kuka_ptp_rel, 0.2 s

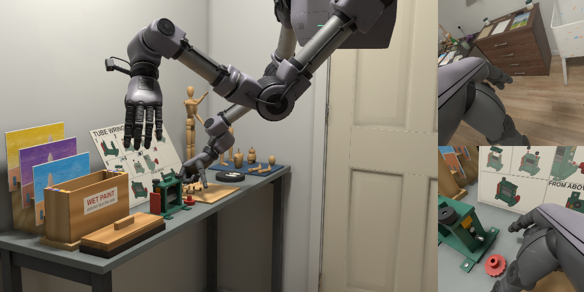R joints -19 41 66 112 -26 -21, 301 -497 57, 24 60 -77, 84 -52 -15, 68, tips 15 -11 123, 25 100 126, 5 44 74, -11 40 66, -27 38 60. L joints 34 -12 91 131 108 -113, 597 197 373, 12 -2 -99, -13 -99 0, 96, tips 15 12 123, 26 -105 124, 5 -106 125, -16 -106 122, -40 -102 103. Torso joints 686. Base. Camera 760 1426 601, -28 -94 -20, -96 28 0

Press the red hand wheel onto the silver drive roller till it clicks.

R: PTP_REL {A1 1.66, A2 -1.72, A3 -1.87, A4 -1.06, A5 -0.41, A6 -1.08}
R: GRIP(55.2)
R: SET_thumb({thumb_x 0.1, thumb_y 6.4, thumb_z 0.1})
R: SET_index({index_x -0.8, index_y -6.3, index_z 0.0})
L: PTP_REL {A1 -0.01, A2 -0.07, A3 -0.03, A4 -0.03, A5 -0.01, A6 0.04}
